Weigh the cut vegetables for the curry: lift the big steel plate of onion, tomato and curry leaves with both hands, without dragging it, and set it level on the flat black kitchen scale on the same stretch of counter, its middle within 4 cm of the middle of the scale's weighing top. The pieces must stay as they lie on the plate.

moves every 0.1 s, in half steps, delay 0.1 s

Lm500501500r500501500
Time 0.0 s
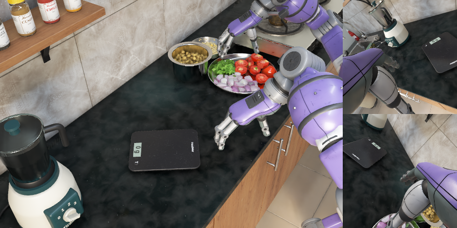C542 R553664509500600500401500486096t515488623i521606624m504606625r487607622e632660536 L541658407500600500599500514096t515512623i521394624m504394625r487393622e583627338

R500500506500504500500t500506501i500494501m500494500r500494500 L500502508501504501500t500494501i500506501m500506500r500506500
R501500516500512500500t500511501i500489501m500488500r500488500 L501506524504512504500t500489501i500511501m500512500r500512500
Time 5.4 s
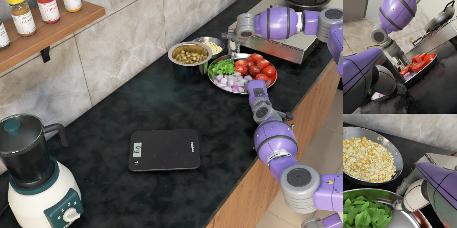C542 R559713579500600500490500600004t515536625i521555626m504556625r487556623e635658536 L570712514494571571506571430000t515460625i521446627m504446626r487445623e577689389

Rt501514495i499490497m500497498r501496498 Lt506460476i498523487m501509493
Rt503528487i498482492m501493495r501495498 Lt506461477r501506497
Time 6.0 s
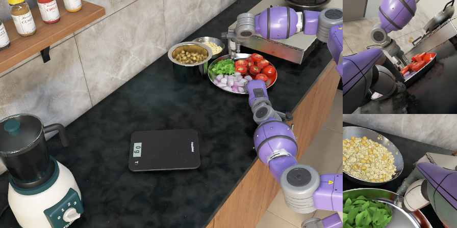C542 R559713579500600499490501599000t515542623i520553626m504554625r487555622e635658536 L570712514494571570506571429000t515457624i522447626m504446624r488445622e577689390

R501476499m500488493e506504500 L501476496
R504468493 L504466493
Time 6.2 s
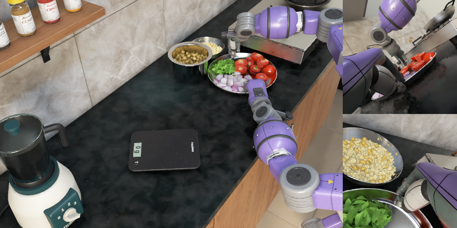C542 R559712579500600499490501599000t515542623i520553626m504554625r488555622e635658536 L570712514493571570506570429000t515457624i522447626m504446624r487445622e577688389

R507464487 L507464487
R509468483 L512466483
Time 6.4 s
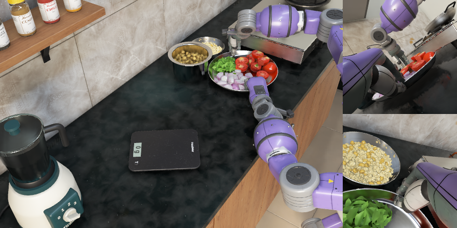C542 R559708578500600499490501599000t515542623i520553626m502554625r488555622e636658536 L570708513494571570506570429000t515457624i522447626m504446624r487446622e576686389

R507476487 L509474486
hold
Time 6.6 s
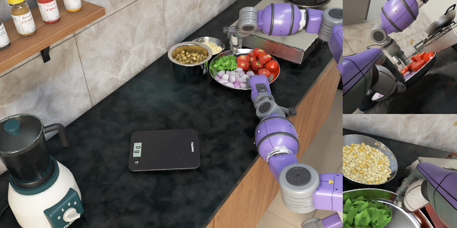C542 R560706577500600499490501599000t515542623i520553626m502554625r488555622e637658536 L571705512494571570506570429000t515457624i522447626m504446624r487446622e575685387

hold
hold
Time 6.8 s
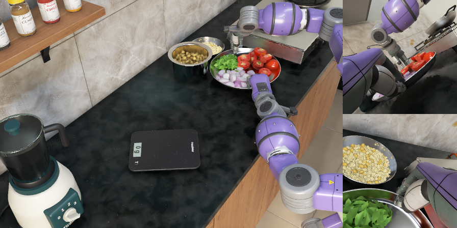C542 R560705576500600499490501599000t515542623i520553626m502554625r488555622e638657536 L571704511494571570506570429000t515457624i522447626m504446624r487446622e575684386

R500498500503502500500
hold
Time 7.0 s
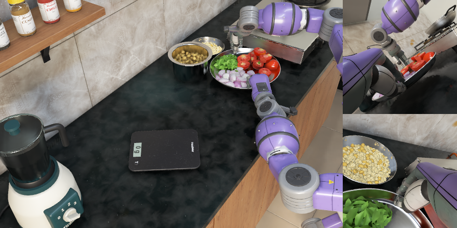C542 R560705576500600499490501599000t515542623i520553626m502554625r488555622e638657536 L571704511494571570506570429000t515457624i522447626m504446624r487446622e575684386

R501496496 L503496494
R503496489 L504496487
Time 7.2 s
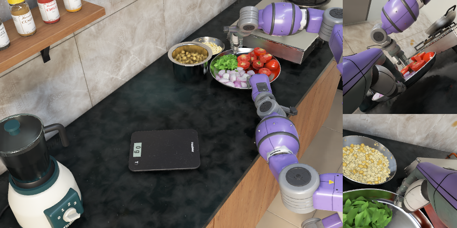C542 R560705576500600500490500600000t515542623i520553626m502554625r488555622e637657536 L571704511494571570506570429000t515457624i522447626m504446624r487446622e575684386

R506494477 L507494476
R509492463 L508492462
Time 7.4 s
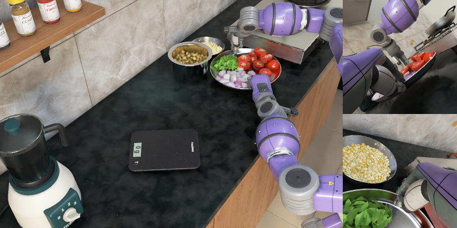C542 R560705575500600499490500600000t515542623i520553626m502554625r488555622e638657536 L572704511494571570506570429000t515457624i522447626m504446624r487446622e575684385

R507488449t505533482m503488493 L509488449500498500500
R500486436501496499500e506502500 L508486436500496500500
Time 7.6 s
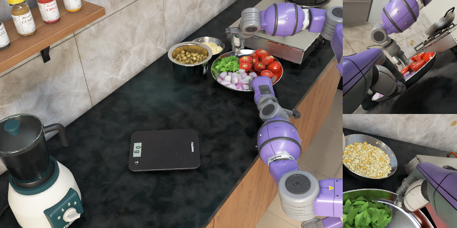C542 R561704571500600500490500600000t515542623i520553626m502554625r488555622e639656535 L573703506494571570506571429000t515457624i522447626m504446624r487446622e574685382

R490486423501492499500e496508501 L507486427501492499500
R476490412501488499500 L504490418501488499500
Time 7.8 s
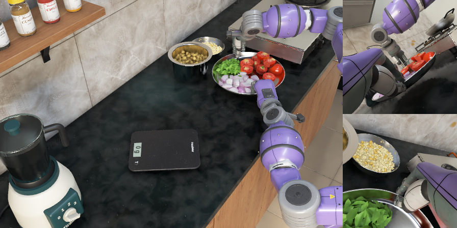C542 R561703564500600500488500599000t515542623i520553626m504554625r488555622e640656535 L573702499492571570507571429000t515457624i522447626m504446624r487446622e573686376

R462494403500484500500 L502494412500484500500
R452496402500482500500 L499496415500482500500e511532425
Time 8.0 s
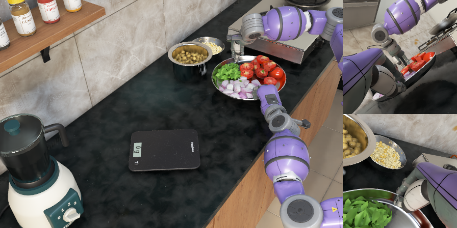C542 R558702554500600500483500599000t515542623i520553626m505554625r488555622e639657536 L574701490489571570511571430000t515457624i522447626m504446624r487446622e573690368

R446498407501480499500 L494498422500480500500e514530434
R438498410503478500500 L490498429500478500500e518530441
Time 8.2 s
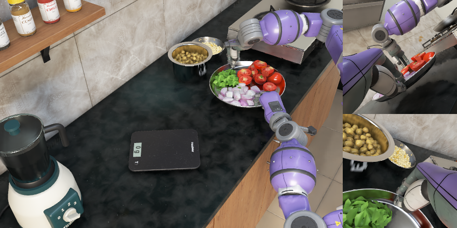C542 R553702544500600500477500597000t515542623i521553626m505554625r488555622e634658536 L573701482484571569516571431000t515457624i522447626m504446624r487446622e574694360

R434498411501478501500 L487496435500476500500e521528449
R431498414500476500500 L484496437500476500500e521524455
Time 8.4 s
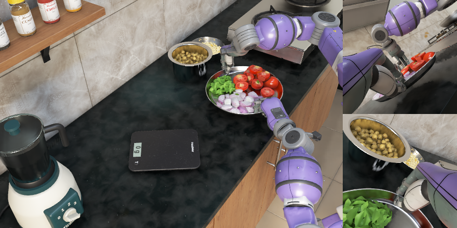C542 R546702535500600500469500595000t515542623i521553626m505554625r488555622e628661536 L571701474478571567522571433000t515457624i522447626m504446624r487446622e576697353

R429498415500476500500 L483498442500476500500e520524461
R426498418501476501500 L480498447500476500500e519522468
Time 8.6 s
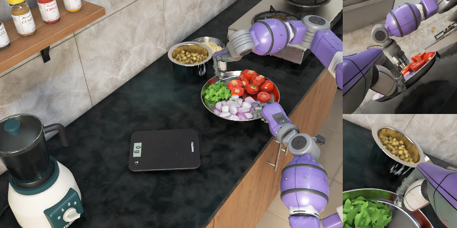C542 R539702526501600500460501592000t515542623i521553626m505554625r488555622e619663535 L569701468472571565527571435000t515457624i522447626m504446624r487446622e578700348

R428496420501476501500 L478498452500476500500e519520473
R425498419501476501500 L477498453500474500500i497525487m500509496r501507497e517518478
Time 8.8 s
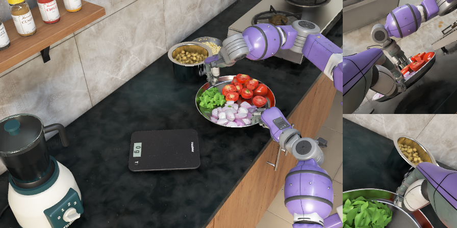C542 R531702518500600500453500588000t515542623i521553626m505554625r488555622e611666533 L567701463467571562533571437000t515457624i522447626m504446624r487446622e580702345

R424498421501476501500 L474498456500474500500e514516483
R422498419501474501500 L470498460500474500500e512514486
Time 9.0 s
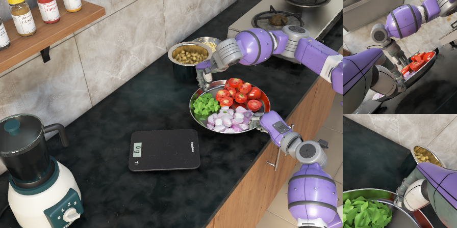C542 R523702510500600500445501584000t515542623i521553626m505554625r488555622e602668529 L564701458461571559539570440000t515457624i522447626m504446625r487446622e582704342

R422496422501476501500 L467496463500476500500e510512490
R422498422501476501500t504532483i498475487r500494498 L465496464501476501500e509510492
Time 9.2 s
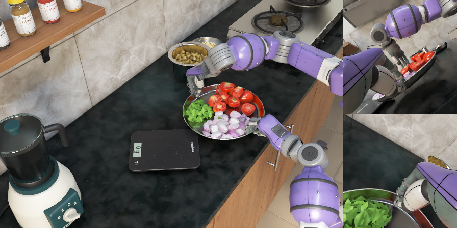C542 R515702502501600500437501578000t515542623i521553626m505554625r488555622e594670525 L560701454456571555544570444000t515457624i521447626m503447625r487446622e583705341

R422498425501476501500 L462498467500476500500e507508496
R421498426500476503500 L458496468500476500500e506504497
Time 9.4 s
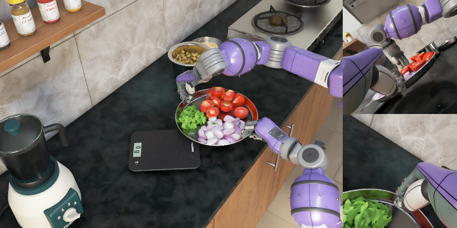C542 R509702496501600500433501574000t515542623i521553626m505554625r487555622e586672519 L557701451453571553547571447000t515457624i521447626m503447625r488446622e584707340

R418496426500478503500 L452496468500476500500e504502499
R419498428503478503500 L450498471500476500500e500502500
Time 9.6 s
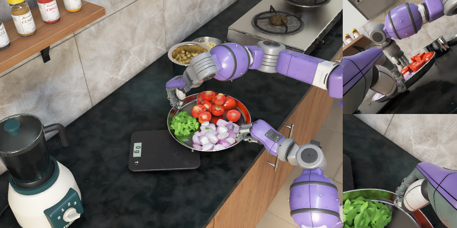C542 R500702488501600500426501568000t515542623i521553626m505554625r487554622e579672513 L552701448449571548551570451000t515457624i521447626m503447625r488446622e585707340

R418496429501480504500 L447498471500478500500e497500500
R422498436500482503500 L447496474501480501500e497498500
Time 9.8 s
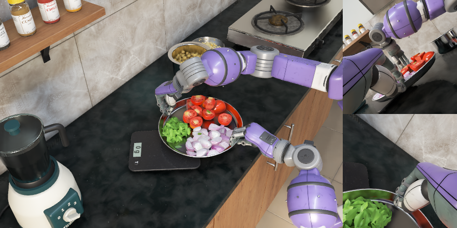C542 R490702479501600500420501560000t515542623i521553626m505554625r487554622e573672506 L545701444444571543556570457000t515457624i521447626m503447625r488446622e585707340

R430498445500484503500 L449500476501484501500e499496499
R437502452501486504500 L454502481501486501500
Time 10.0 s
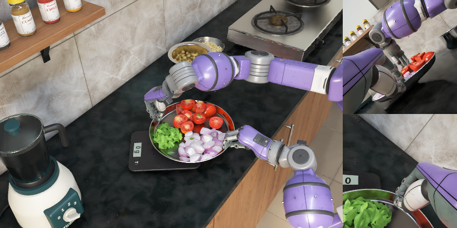C542 R482702473501600499416502555000t515542623i521553626m505554625r487554622e567672498 L539701441441571539559571461000t515457624i521447626m503447625r488446622e585707340

R450508465501492504500 L459508484500490500500
R458512474503494503500 L466510488500492500500
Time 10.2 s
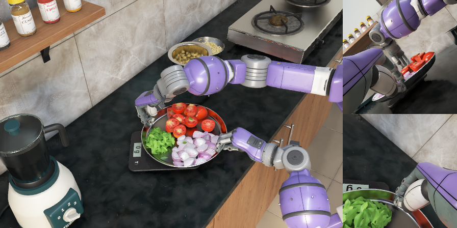C542 R475703468501600500414501551000t515542623i521553626m505554625r487554622e563670491 L534702439440571537561571464000t515457624i521447626m503447625r488446622e585707339

R468510481501496501500 L475510491
R476508484500496503500 L482508493500496500500
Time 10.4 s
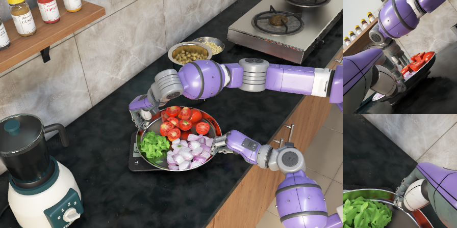C542 R472704466501600500413501550000t515542623i521553626m505554625r487554622e561670485 L532703438439571535561570464000t515457624i521447626m503447625r488446622e585707339

R483506488t504532483m500487492r501493497 L487506493
R489504494 L492504497501498501500
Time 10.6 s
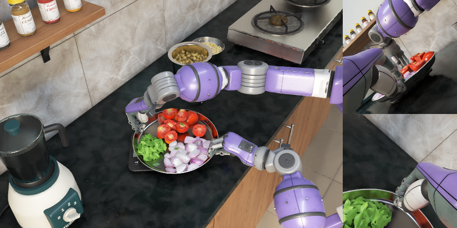C542 R469705464501600500412501548000t515542623i521553626m504554625r487554622e560670482 L529705437439571534562570465000t515457624i521447626m503447625r488446622e585708339

R492504497 L494504497
R497508497501500504500 L499506499
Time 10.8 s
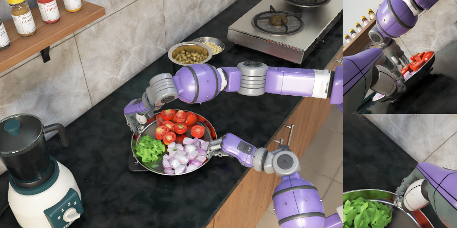C542 R468706464501600500412501548000t515541623i521552626m501553625r486554622e559670480 L528706437438571534562571466000t515457624i521447626m503447625r488446622e585708339

R501510499 L503508500
R501510501 L503510500
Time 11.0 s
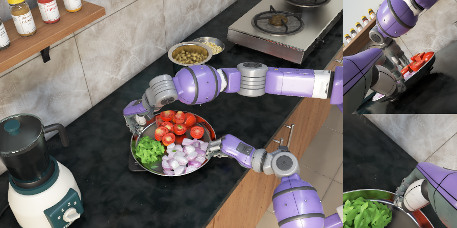C542 R467707464500600500412500548000t515541623i521552626m501553625r486554622e559670480 L528706437438571534562571466000t515457624i521447626m503447625r488446622e586708339

R500506500 L503506500e500500500
L501502499e499496499
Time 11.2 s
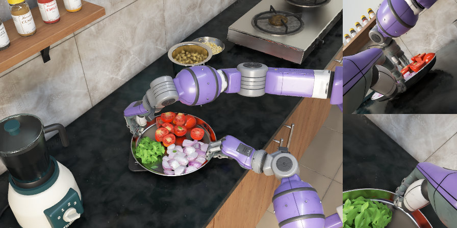C542 R468708464500600500412500548000t515541623i521552626m501554625r486554622e559671480 L528708437438571534562571466000t515457624i521447626m503447625r487446622e586709339

hold
hold
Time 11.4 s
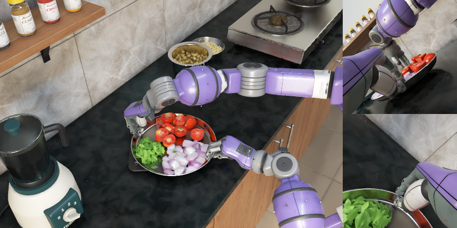C542 R468708464500600499412500548000t515541623i521552626m501554625r486554622e559671480 L528708437438571534562571466000t515457624i521447626m503447625r487445622e586709339

Rt503532483m504486491
R500502500501500499500t501518492i498486494m503492495r501496498 L500502500t502479491i498514494m501505498r501504498
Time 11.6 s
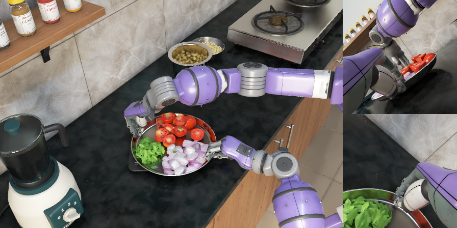C542 R468708464500600499412500548000t515542623i521552626m501554625r486554622e559671480 L528708437438571534562571466000t515457624i521447626m503447625r487445622e586709339

R499500501t500502500i500499500m499499500r500499500 L500500500t500498500i500501500m500501500r500501500
R499498501t500499500i501500500m497501500r500501500 L501500499t500501500i501499500m500499500r500499500
